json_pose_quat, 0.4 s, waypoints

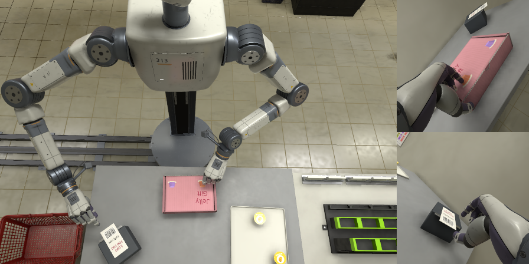R 547 -336 921, 55 38 -74, 62 42 67, 24, tips 15 20 124, 15 74 125, 6 43 74, -10 40 66, -21 39 60. L 385 112 863, 15 -9 -98, -85 50 -18, 32, tips 16 -14 124, 15 -80 125, 6 -44 74, -10 -40 66, -22 -39 60. Base. Camera 635 17 1987, -38 5 -92, 4 100 4
{"right": {"position": [0.547, -0.336, 0.921], "rotation": [0.166, 0.437, 0.826, 0.317], "gripper": 0.024, "thumb": [0.015, 0.020, 0.124], "index": [0.015, 0.074, 0.125], "middle": [0.006, 0.043, 0.074], "ring": [-0.010, 0.040, 0.066], "little": [-0.021, 0.039, 0.060]}, "left": {"position": [0.385, 0.112, 0.863], "rotation": [0.043, -0.495, 0.864, -0.078], "gripper": 0.032, "thumb": [0.016, -0.014, 0.124], "index": [0.015, -0.080, 0.125], "middle": [0.006, -0.044, 0.074], "ring": [-0.010, -0.040, 0.066], "little": [-0.022, -0.039, 0.060]}, "base": [0.000, 0.000, 0.000]}

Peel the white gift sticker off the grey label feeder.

{"right": {"position": [0.564, -0.325, 0.893], "rotation": [0.212, 0.420, 0.788, 0.396], "thumb": [0.015, 0.019, 0.124], "index": [0.015, 0.075, 0.125]}, "left": {"position": [0.385, 0.113, 0.880], "rotation": [0.042, -0.496, 0.864, -0.076], "gripper": 0.033, "thumb": [0.015, -0.014, 0.124], "index": [0.015, -0.079, 0.125], "little": [-0.021, -0.039, 0.060]}}
